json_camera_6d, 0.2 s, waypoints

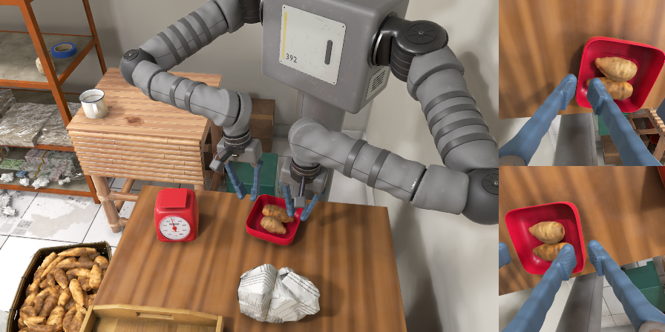R -3 71 1070, 15 79 59, -92 -11 38, 17. L 122 113 1029, 0 67 74, -93 -27 24, 16. Camera 883, 0 -73 -69
{"right": {"position": [-0.003, 0.071, 1.070], "rotation": [-0.363, 0.599, -0.713, -0.920, -0.112, 0.375], "gripper": 0.017}, "left": {"position": [0.122, 0.113, 1.029], "rotation": [-0.364, 0.690, -0.625, -0.932, -0.272, 0.242], "gripper": 0.016}}

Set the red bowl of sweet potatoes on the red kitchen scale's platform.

{"right": {"position": [0.005, 0.100, 1.093], "rotation": [-0.362, 0.598, -0.715, -0.920, -0.109, 0.376], "gripper": 0.017}, "left": {"position": [0.125, 0.138, 1.055], "rotation": [-0.363, 0.691, -0.626, -0.932, -0.269, 0.243], "gripper": 0.016}}
